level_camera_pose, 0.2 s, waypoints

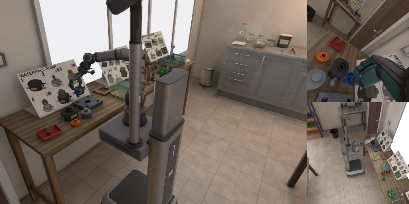R -461 591 1161, 0 100 0, -86 0 -52, 6, tips 12 30 104, 18 48 105, 3 49 105. Base. Camera 770, 3 49 87, 100 -6 0
R385648540500600500414500448006t500500500i500500500m500500500 B500500500

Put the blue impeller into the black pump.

R377655530500600500417500444000t500511496i500494498m500495498
